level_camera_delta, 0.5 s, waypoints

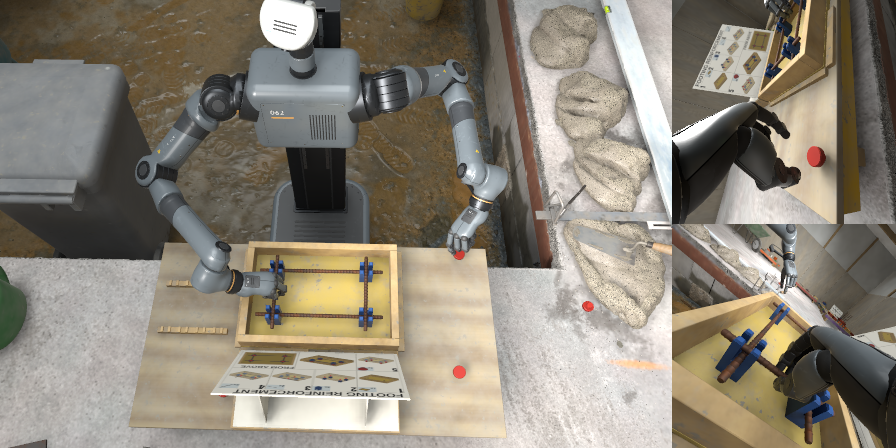R -195 1371 482, 25 97 0, 97 -25 2, 6, tips 17 36 123, 25 59 124, 6 58 124, -14 43 56. L 352 1358 608, 19 91 -36, 77 8 63, 30, tips 17 -15 123, 26 -78 125, 6 -44 75, -13 -40 67. Base. Camera 1609, -1 89 45, 100 1 0

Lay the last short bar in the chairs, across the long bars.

R500501500500500500503t500499500i500502500m500502500r500500500 L502538500500500500501t500500500i500500500m500500500r500500500 B500500500
